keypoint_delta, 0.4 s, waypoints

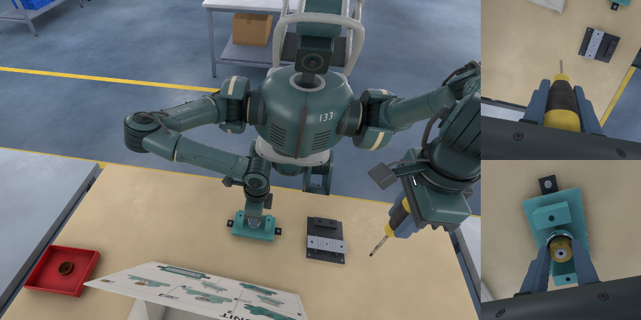R 38 726 430, 0 100 0, 18 0 98, 28. L 265 410 234, 0 100 1, 13 -1 99, 29. Base. Camera 790, 0 74 67, 100 1 0

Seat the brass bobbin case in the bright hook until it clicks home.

R500504500505499528495499472 L500500500496500472504499529
